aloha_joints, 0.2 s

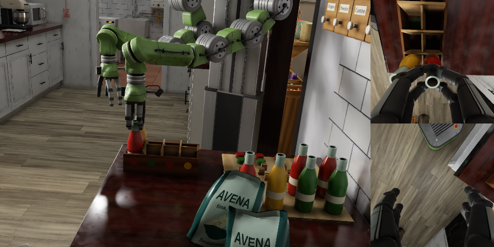R joints 24 -33 87 53 129 136 44, 418 -351 164, 0 0 -100, 49 87 0, 126, tips 18 -74 147, 18 74 147, -18 74 147, -18 -74 147. L joints -27 49 12 36 140 119 13, 618 -73 161, 0 0 -100, 90 44 0, 0, tips 19 3 144, 18 -5 145, -18 -4 146, -18 5 146. Torso joints 837. Base. Camera 1609 632 604, -84 -43 -33, -48 88 6
[-0.466, 0.862, 0.203, 0.621, 2.438, 2.074, 0.219, 0.00, 0.019, 0.003, 0.144, 0.018, -0.005, 0.145, -0.018, -0.004, 0.146, -0.018, 0.005, 0.146, 0.425, -0.572, 1.515, 0.924, 2.251, 2.372, 0.768, 1.00, 0.018, -0.074, 0.147, 0.018, 0.074, 0.147, -0.018, 0.074, 0.147, -0.018, -0.074, 0.147, 0.837, 0.000, 0.000, 0.000]

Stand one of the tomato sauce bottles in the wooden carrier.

[-0.465, 0.864, 0.194, 0.618, 2.444, 2.063, 0.225, 0.00, 0.018, -0.005, 0.137, 0.018, 0.012, 0.132, -0.018, 0.014, 0.131, -0.018, -0.014, 0.131, 0.425, -0.571, 1.515, 0.923, 2.251, 2.373, 0.768, 1.00, 0.018, -0.074, 0.147, 0.018, 0.074, 0.147, -0.018, 0.074, 0.147, -0.018, -0.074, 0.147, 0.837, 0.000, 0.000, 0.000]
